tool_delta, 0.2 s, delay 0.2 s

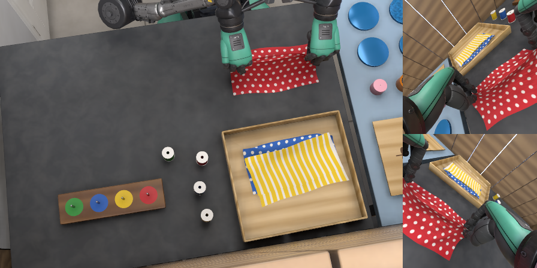R 113 1250 499, 2 100 -6, 24 -6 -97, 0, tips 15 29 123, 21 44 124, 7 43 124, -10 43 56, -22 42 51. L 305 1250 522, 0 100 -7, -4 7 100, 0, tips 16 -31 124, 24 -45 124, 6 -44 124, -10 -43 56, -22 -42 51. Base. Camera 1327, 1 97 24, 100 -1 0

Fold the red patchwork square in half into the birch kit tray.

R499510469493499500500t502519494i499492497m498494496r500500500l501499500 L500489469507500500500t502480493i496508496m498507496r500500500l501501500 B500500500
